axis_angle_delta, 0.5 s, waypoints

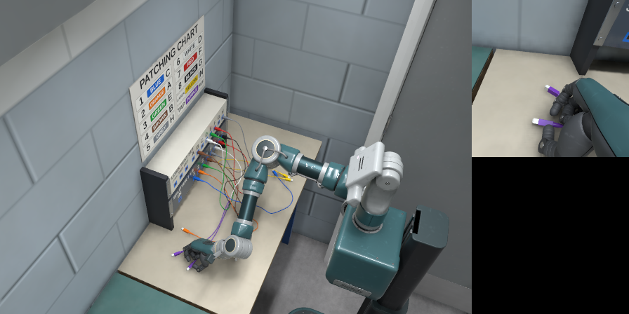R 541 111 4, 27 36 -89, 90 -41 11, 6, tips 17 32 107, 18 62 108, 7 44 74, -10 40 66, -21 39 59. Base. Camera 146 774 1345, 25 -65 -72, -92 -39 4

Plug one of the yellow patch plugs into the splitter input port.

position: 0.7 -0.1 0.0; gripper: 0.7; thumb: 0.1 0.0 0.0; index: 0.0 -0.1 0.1; middle: 0.0 0.0 0.0; ring: 0.0 0.0 -0.1; little: 0.0 0.0 0.0
base: 0.0 0.0 0.1
